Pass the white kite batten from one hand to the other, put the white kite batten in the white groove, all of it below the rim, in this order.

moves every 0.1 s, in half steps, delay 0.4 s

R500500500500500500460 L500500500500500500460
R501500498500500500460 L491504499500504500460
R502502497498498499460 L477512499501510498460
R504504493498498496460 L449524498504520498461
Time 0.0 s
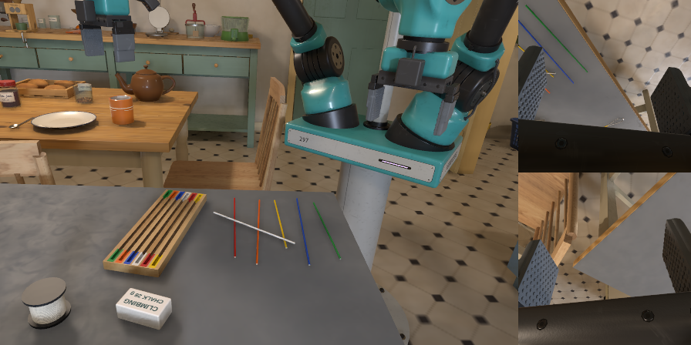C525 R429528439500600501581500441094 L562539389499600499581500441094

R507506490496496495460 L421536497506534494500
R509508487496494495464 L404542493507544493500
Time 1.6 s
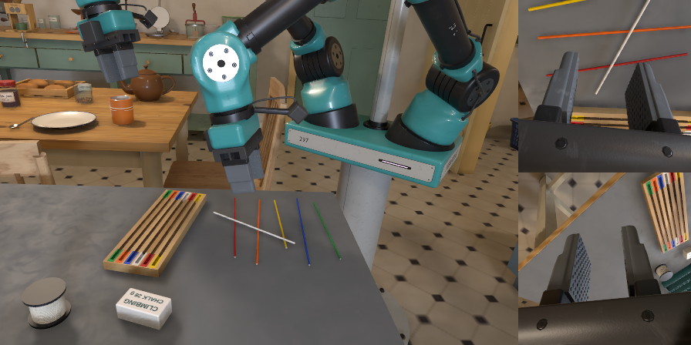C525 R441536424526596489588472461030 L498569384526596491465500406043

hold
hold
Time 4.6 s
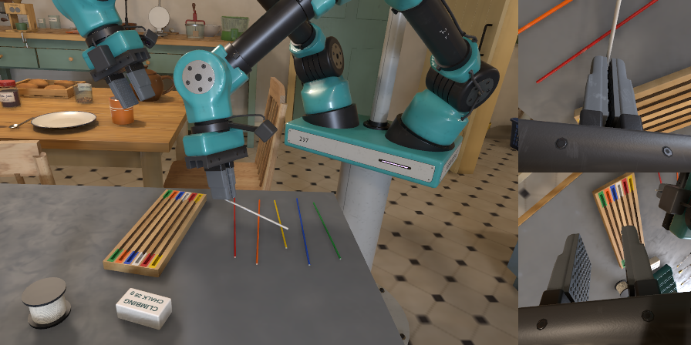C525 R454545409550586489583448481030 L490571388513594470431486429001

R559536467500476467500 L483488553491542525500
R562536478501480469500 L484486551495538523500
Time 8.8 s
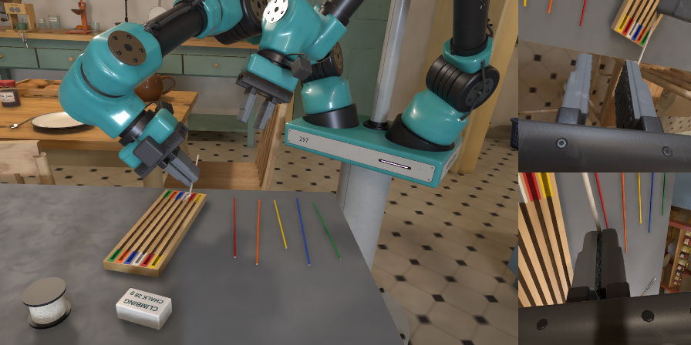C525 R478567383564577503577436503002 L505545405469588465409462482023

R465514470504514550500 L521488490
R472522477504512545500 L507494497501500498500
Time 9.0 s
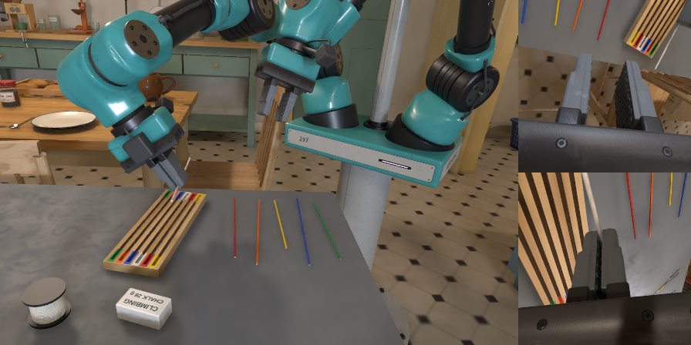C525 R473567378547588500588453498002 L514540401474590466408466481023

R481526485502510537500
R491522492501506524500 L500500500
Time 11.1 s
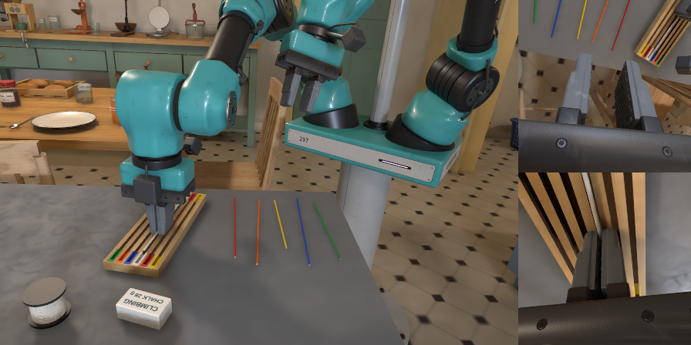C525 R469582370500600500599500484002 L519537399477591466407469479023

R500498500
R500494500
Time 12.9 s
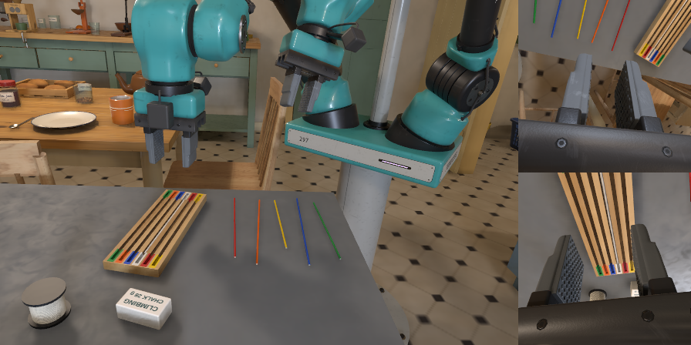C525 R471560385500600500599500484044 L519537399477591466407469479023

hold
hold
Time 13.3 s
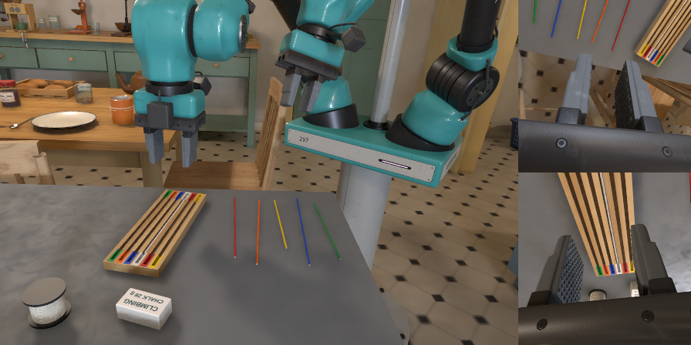C525 R471560385500600500599500484044 L519537399477591466407469479023

hold
hold
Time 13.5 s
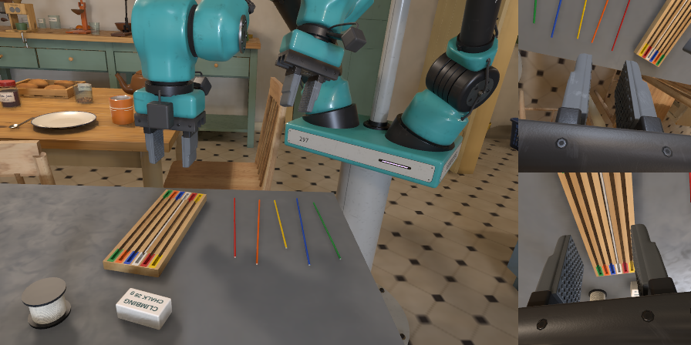C525 R471560385500600500599500484044 L519537399477591466407469479023

done
